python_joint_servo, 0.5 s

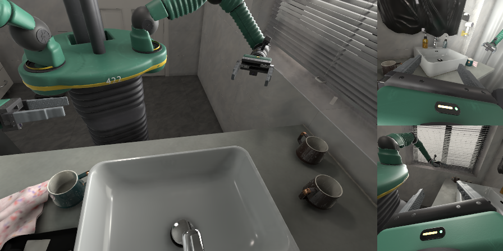R joints 51 42 10 121 53 90 -3, 364 -177 256, 13 99 -8, 93 -9 35, 98. L joints 77 64 28 80 50 89 41, 471 432 247, 58 -81 -7, -81 -58 -8, 110. Torso joints 653. Camera 899 -118 610, -60 41 -69, 52 85 6
right.servo_j([0.888, 0.730, 0.182, 2.114, 0.921, 1.574, -0.045])
right.gripper.move(0.098)
left.servo_j([1.352, 1.110, 0.484, 1.389, 0.873, 1.548, 0.717])
left.gripper.move(0.110)
torso.move(0.653)

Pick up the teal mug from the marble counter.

right.servo_j([0.887, 0.614, 0.121, 2.207, 1.021, 1.429, 0.066])
right.gripper.move(0.087)
